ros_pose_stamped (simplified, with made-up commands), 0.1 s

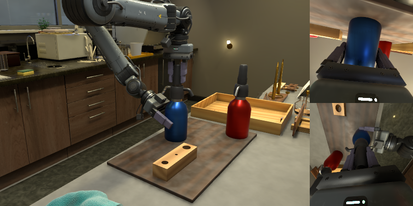R 331 55 241, 0 0 -100, -90 43 0, 33. L 329 57 82, 69 -56 -47, 63 78 0, 86. Base. Camera 181 -857 432, 7 95 -29, 100 -8 0
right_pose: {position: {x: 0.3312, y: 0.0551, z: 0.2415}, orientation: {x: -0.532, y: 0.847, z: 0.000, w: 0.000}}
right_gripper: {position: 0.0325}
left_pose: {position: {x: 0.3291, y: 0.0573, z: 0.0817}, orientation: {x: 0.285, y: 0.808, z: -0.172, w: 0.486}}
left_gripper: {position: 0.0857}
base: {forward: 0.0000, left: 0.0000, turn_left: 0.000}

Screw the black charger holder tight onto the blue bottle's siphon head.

right_pose: {position: {x: 0.3323, y: 0.0554, z: 0.2416}, orientation: {x: -0.305, y: 0.952, z: 0.000, w: 0.000}}
right_gripper: {position: 0.0000}
left_pose: {position: {x: 0.3295, y: 0.0573, z: 0.0822}, orientation: {x: 0.287, y: 0.808, z: -0.169, w: 0.487}}
left_gripper: {position: 0.0777}
